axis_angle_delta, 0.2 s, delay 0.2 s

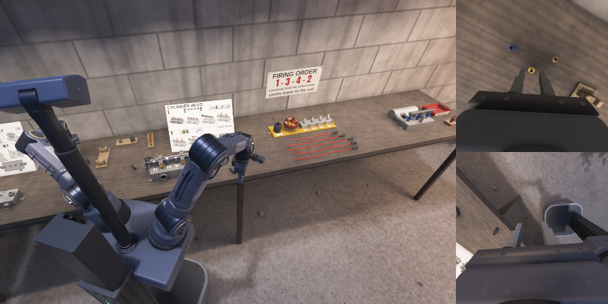R 381 -386 186, 0 0 -100, -100 -1 0, 40. L 423 705 51, 14 16 -98, 75 -66 0, 30. Base. Camera -348 -550 1037, 70 22 -68, 28 -96 -2

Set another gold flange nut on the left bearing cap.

right position: 0.0 0.0 0.0; rotation: 1.00 0.00 0.00 0.1
left position: 0.0 0.1 -2.5
base: 0.0 0.0 0.0
